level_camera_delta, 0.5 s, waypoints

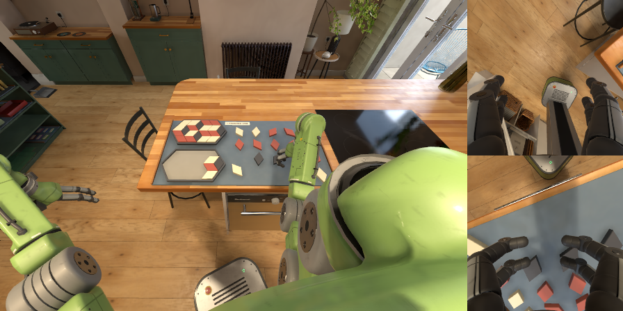R 260 653 437, -1 100 0, -95 -1 32, 46, tips 18 -31 131, 18 31 131, -18 31 131, -18 -31 131. L -544 560 197, 0 100 0, 75 0 67, 126, tips 18 74 147, 18 -74 147, -18 -74 147, -18 74 147. Base. Head -25 53. Camera 713, 0 80 61, 100 0 0

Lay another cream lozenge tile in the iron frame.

R636515479500470499500t500499500i500500500m500501500r500500500 L500500500 B500500500
